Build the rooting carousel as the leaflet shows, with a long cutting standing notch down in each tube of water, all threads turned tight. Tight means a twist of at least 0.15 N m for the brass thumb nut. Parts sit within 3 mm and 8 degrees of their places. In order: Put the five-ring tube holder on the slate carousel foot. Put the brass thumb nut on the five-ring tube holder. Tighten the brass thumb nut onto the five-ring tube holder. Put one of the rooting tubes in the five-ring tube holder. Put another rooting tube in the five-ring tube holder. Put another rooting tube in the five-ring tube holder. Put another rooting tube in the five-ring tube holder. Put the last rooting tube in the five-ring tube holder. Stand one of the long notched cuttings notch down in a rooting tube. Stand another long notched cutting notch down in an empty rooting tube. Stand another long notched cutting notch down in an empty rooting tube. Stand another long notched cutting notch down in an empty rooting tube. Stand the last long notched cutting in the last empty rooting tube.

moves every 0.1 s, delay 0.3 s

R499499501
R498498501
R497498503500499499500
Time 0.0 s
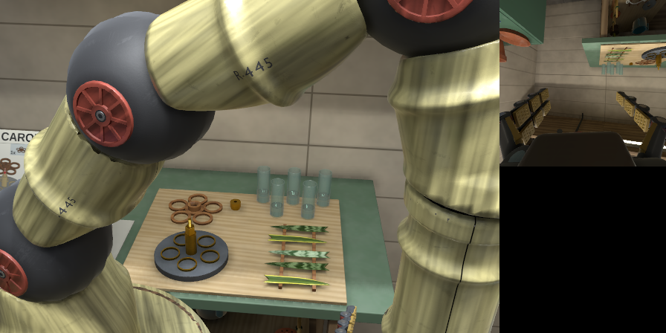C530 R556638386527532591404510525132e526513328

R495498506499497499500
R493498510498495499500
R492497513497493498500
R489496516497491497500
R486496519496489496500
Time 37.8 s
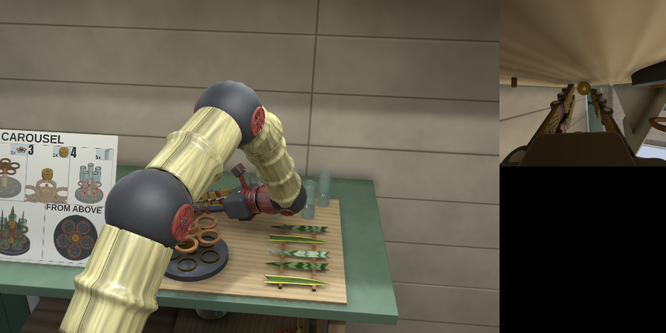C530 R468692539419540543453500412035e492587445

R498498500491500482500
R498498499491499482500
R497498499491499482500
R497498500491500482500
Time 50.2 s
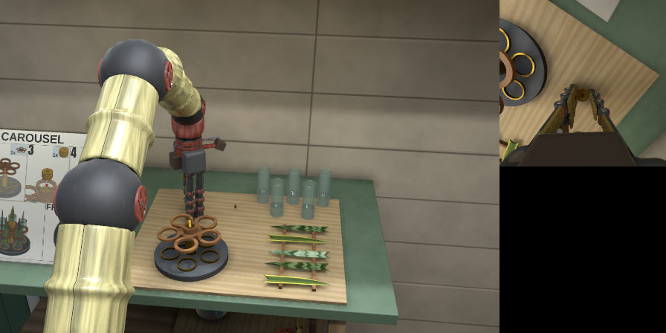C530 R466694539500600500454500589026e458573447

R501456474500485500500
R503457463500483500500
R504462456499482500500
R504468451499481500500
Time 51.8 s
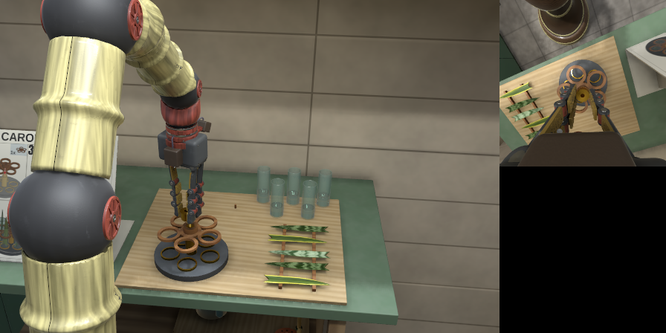C530 R468665494500600500410500543026e456541405

R503501509
R503503509
R501503503
R500502499
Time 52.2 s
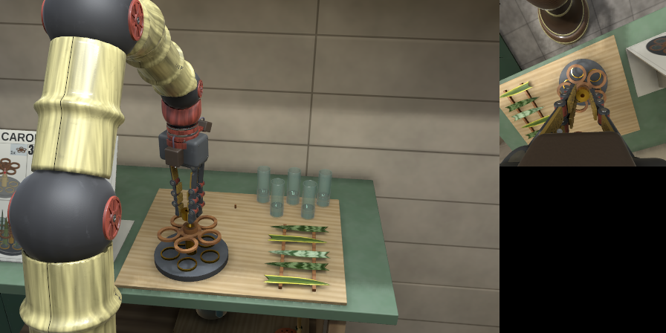C530 R469665495500600500410500543026e456542406

R499502497
R499502498
R499503499
R500501499
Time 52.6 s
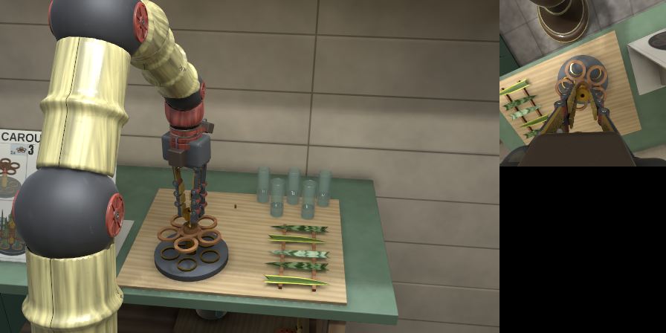C530 R469667497500600500410500543026e457543409

hold
hold
hold
R499501499
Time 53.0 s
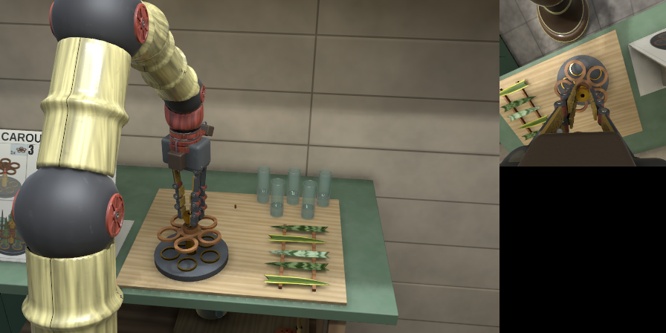C530 R469669497500600500410500543026e457543409

R499504499
R500505499
R500504499500503500500
R500501499500522500500
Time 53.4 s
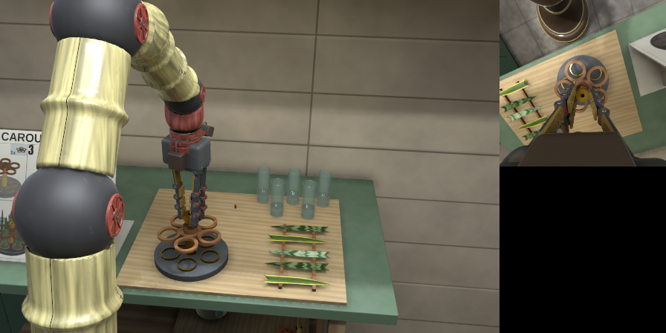C530 R469669497500600500410500543026e457543409

R500501499500544500500
R500501499500556500500
R500501499500558499500
R500501499500558499500
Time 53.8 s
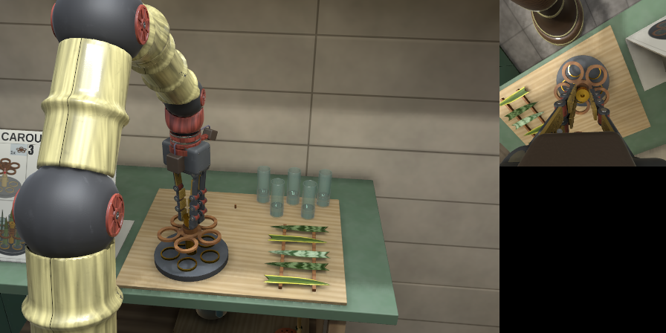C530 R469670497500600500420500560026e457544410

R500501499500558499500
R500501499500559499500
R500501499500559499500
R500501499500558499500
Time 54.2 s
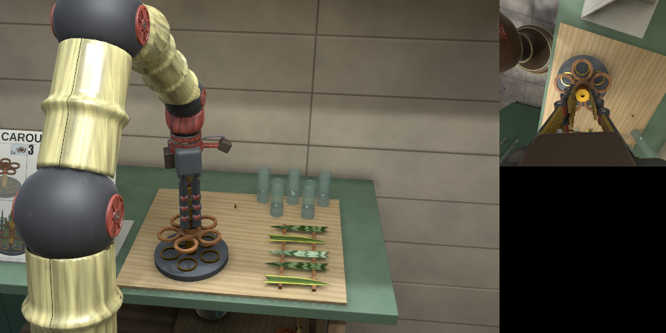C530 R469670497500600500488500599026e457544410

R500501499500558500500
R500501499500558500500
R500501499500559499500
R500501499500559499500
